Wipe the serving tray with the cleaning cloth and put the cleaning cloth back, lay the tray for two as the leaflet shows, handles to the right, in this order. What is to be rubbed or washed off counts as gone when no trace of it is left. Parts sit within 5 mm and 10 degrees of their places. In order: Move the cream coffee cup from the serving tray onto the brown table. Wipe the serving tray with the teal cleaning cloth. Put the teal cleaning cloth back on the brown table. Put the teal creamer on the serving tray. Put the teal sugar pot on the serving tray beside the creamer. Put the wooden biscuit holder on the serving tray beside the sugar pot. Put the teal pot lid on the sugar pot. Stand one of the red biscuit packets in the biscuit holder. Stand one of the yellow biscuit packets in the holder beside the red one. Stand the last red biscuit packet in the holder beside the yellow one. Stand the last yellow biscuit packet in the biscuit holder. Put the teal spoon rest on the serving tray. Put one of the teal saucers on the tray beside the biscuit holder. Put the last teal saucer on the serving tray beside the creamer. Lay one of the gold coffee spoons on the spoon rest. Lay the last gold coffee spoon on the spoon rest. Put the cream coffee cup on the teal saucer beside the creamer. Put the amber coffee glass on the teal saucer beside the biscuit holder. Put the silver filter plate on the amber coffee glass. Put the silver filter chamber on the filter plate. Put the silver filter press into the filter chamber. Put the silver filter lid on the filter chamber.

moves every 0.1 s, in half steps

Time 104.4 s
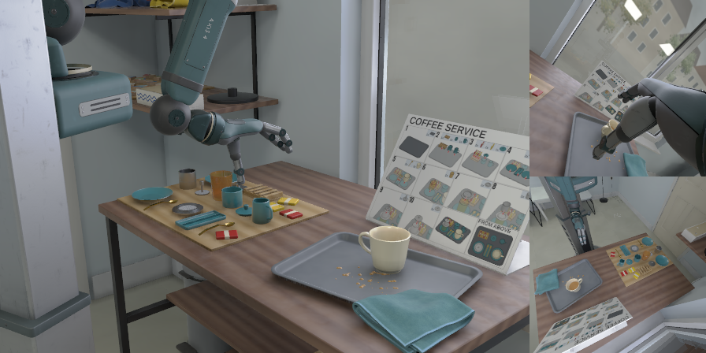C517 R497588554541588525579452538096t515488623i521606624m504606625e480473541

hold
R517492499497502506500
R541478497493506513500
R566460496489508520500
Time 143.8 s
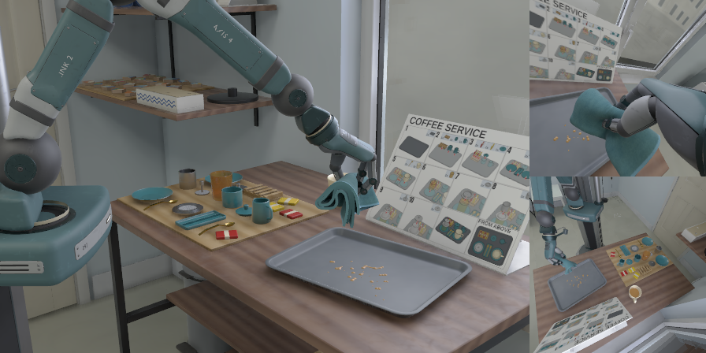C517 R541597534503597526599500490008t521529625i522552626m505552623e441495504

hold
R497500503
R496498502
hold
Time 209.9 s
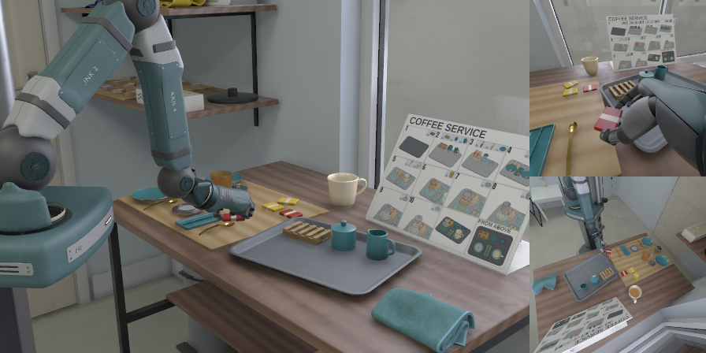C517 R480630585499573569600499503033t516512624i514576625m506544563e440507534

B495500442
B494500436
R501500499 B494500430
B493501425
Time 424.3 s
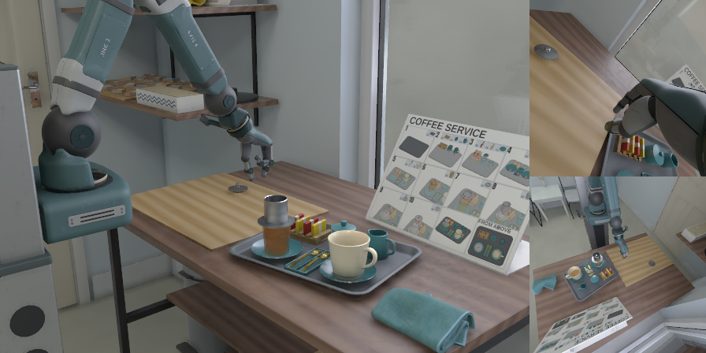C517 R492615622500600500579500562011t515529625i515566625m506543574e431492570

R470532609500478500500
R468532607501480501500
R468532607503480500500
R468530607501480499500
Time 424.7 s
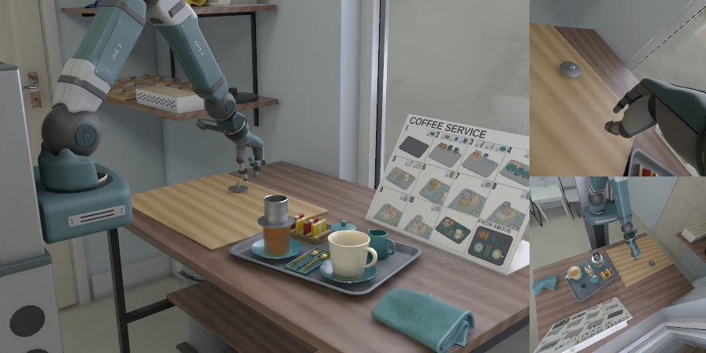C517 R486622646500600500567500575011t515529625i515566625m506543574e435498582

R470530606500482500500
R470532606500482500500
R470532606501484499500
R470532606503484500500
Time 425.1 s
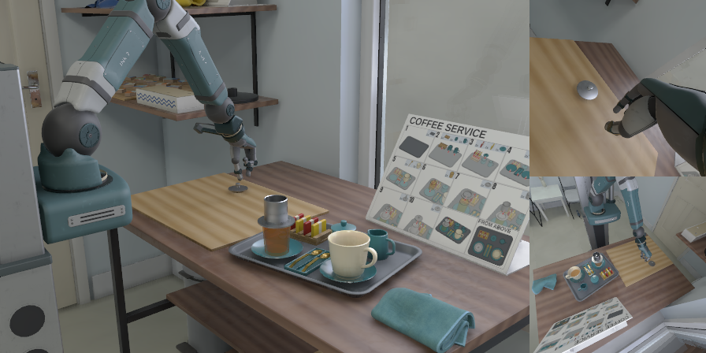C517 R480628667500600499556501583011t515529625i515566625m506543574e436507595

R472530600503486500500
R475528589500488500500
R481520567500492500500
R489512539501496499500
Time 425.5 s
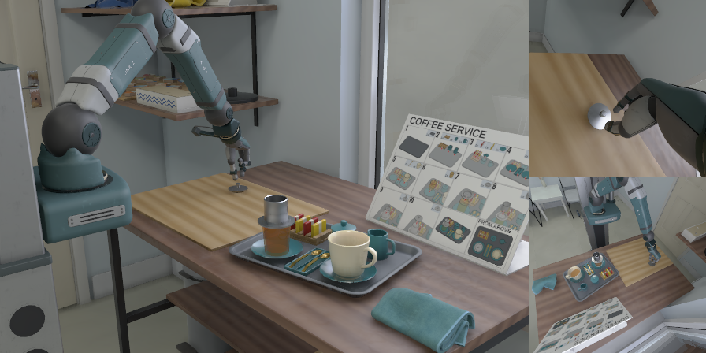C517 R476634685500600499549501587011t515529625i515566625m506543574e435517605

R495504517503498500500
R496502507
hold
R499502501
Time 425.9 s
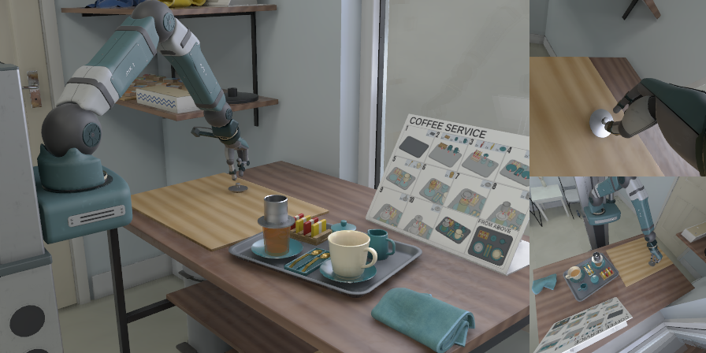C517 R475634688500600500548500588011t515529625i515566625m506543574e435518606

hold
hold
hold
R500516500
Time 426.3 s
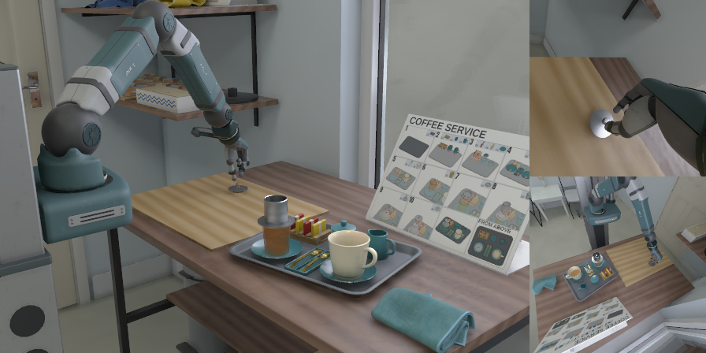C517 R475634688500600500548500588011t515529625i515566625m506543574e435519607

R501532499
R501536499
R500528500
R500514500
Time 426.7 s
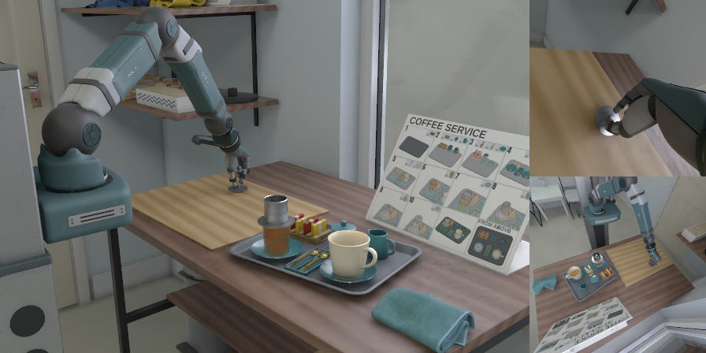C517 R475641688500600500548500588011t515529625i515566625m506543574e436522609

hold
hold
Rt500506500i500496500
hold
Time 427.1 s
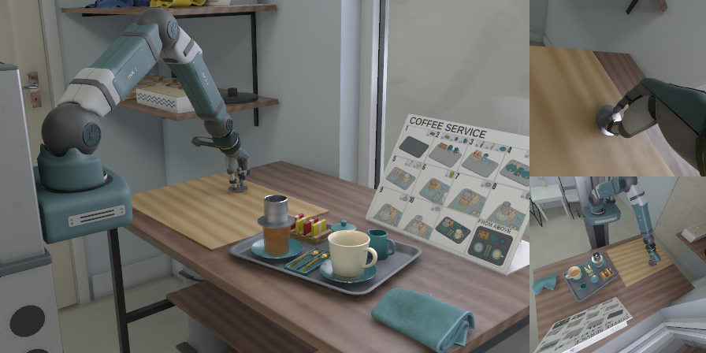C517 R475641688500600500548500588010t515529625i516565625m506543574e437523609

R500500500t500506500i500496500
Rt500506499i500495500
Rt500506499
Rt500501500i500495500
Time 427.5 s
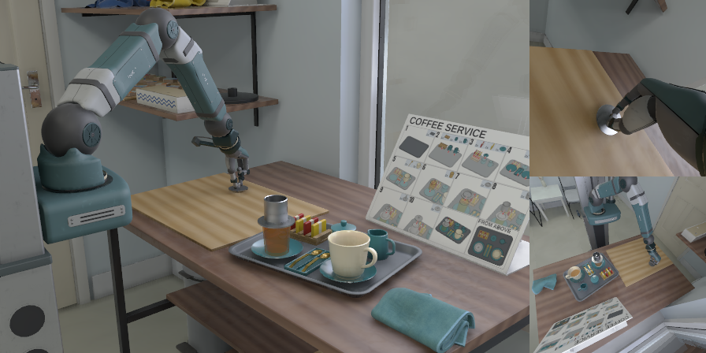C517 R475641688500600500548500588003t515535625i515561626m506543574e437523609

Rt500503499i500497499
Rt501508497i501493497m500500498
Rt502513496i502489496m500500497
Rt501513496i502489496m500500497
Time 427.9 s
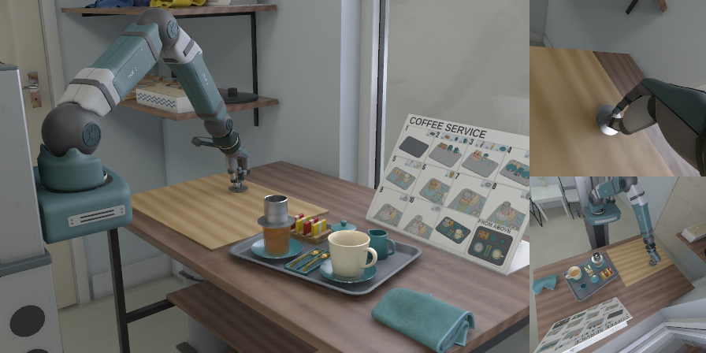C517 R475641688500600500548500588001t515536624i516560625m506544573e437523609

Rm500500497
Rm500500497
Rm500500497
Rm500500497
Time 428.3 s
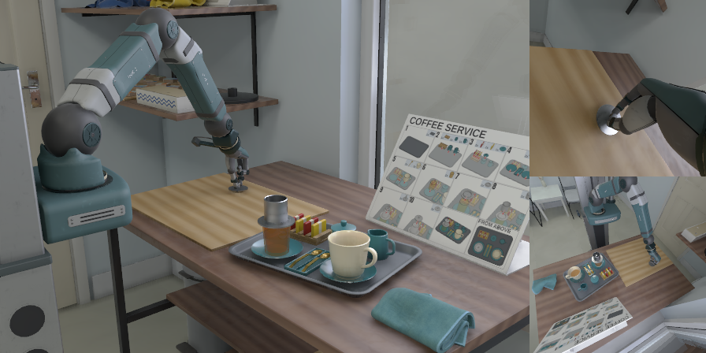C517 R475641688500600500548500588001t515536624i516560625m506544569e437523609

hold
R500496500m500500497
R500470500
R500438500m500500497
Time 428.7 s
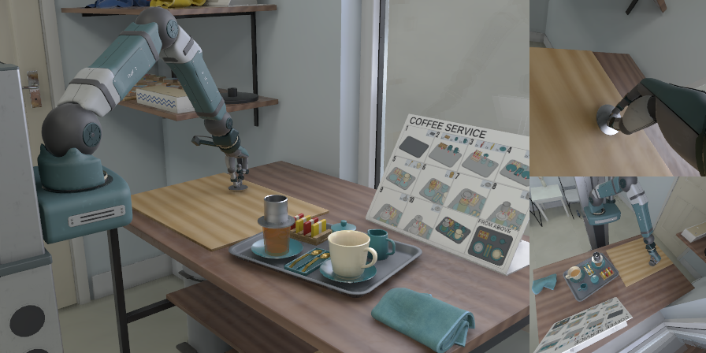C517 R475639688500600500548500588001t515536624i516560625m506544566e436521608

R501410499
R501396496
R505392483500502500500m500501498
R509398464500504500500
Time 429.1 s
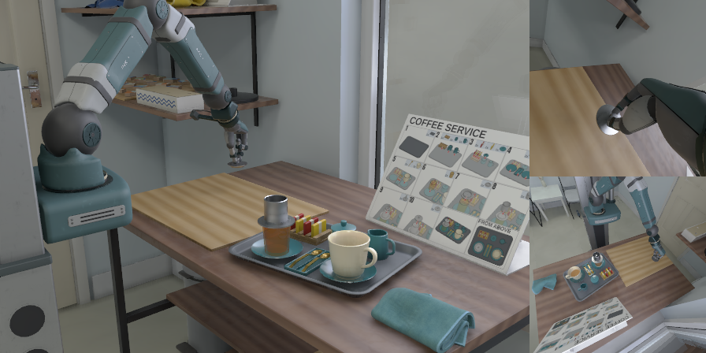C517 R475622687500600500548500588001t515536624i516560625m506544564e432510600

R515416440499508501500
R521436421499510501500
R526462404499514501500
R529480393500516500500
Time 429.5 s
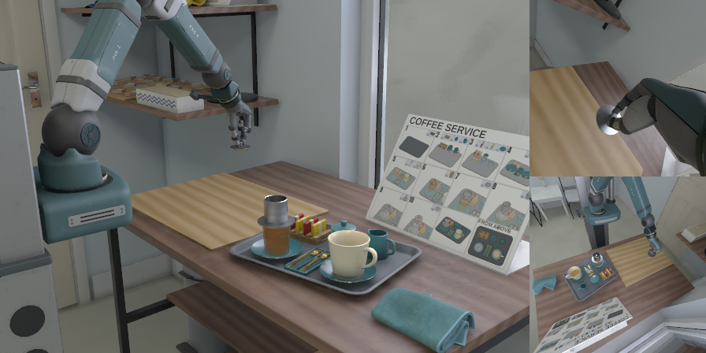C517 R479605671500600501555499584001t515536624i516560625m506545563e428498587

R529494390499516501500
R529500390497518500500
R532502390497518500500
R531502387500520500500
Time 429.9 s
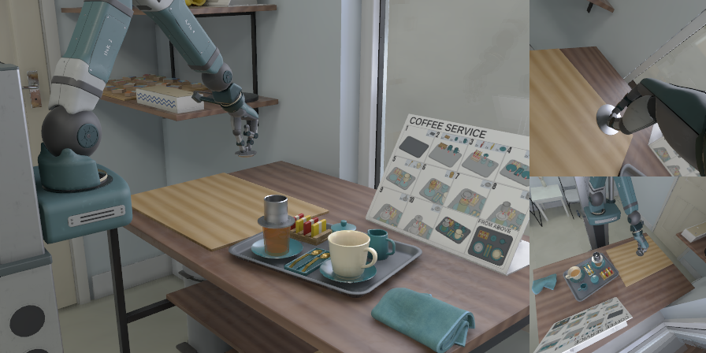C517 R484604649500600500565500576001t515536624i516560625m506545563e427492575

R531500387500522500500
R531500387499522501500
R533500388497522500500
R534502387497524500500
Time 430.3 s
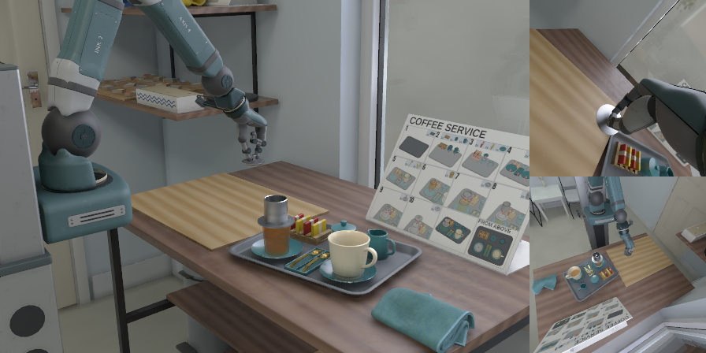C517 R490604627500600501576500565001t515536624i516560625m506545563e424488565

R533502386500526500500
R531502384500528500500
R531500384497528500500
R534500384497528500500
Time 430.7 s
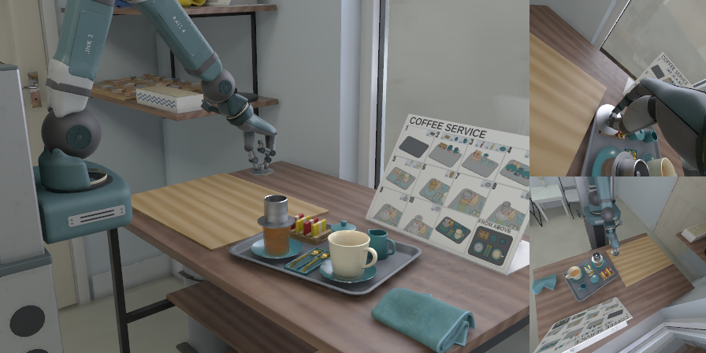C517 R495604604500600501587500549001t515536624i516560625m506545563e421486557

R534500384499528499500
R533500386499530499500
R529502393499528501500
R525500406497524500500t502512496
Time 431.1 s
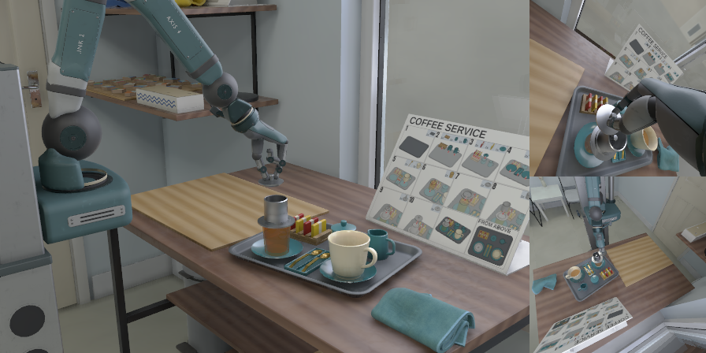C517 R501604583500600501595500531001t515536624i516560625m506545563e420485552

R518500434499516499500
R509500464499508499500
R505502483
R504502490
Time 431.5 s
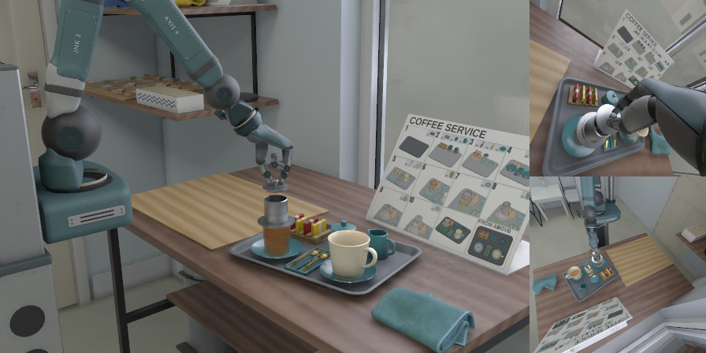C517 R503604575500600500597500524001t515536624i516560625m506545563e420485550

R504500493
R501500496500502500500
R501500499
hold
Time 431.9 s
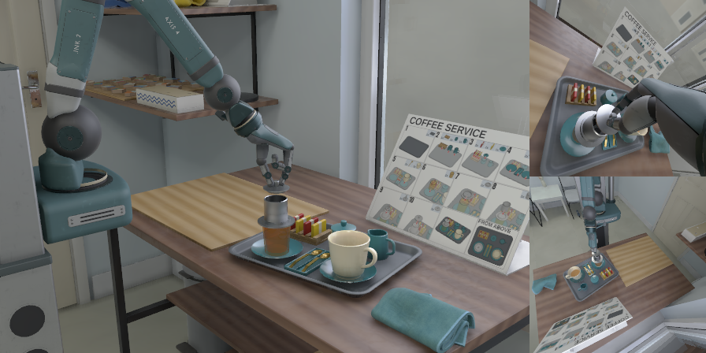C517 R503604573500600500597500523001t515536624i516560625m506545563e420485550

hold
hold
R497514500
R494528500501502499500
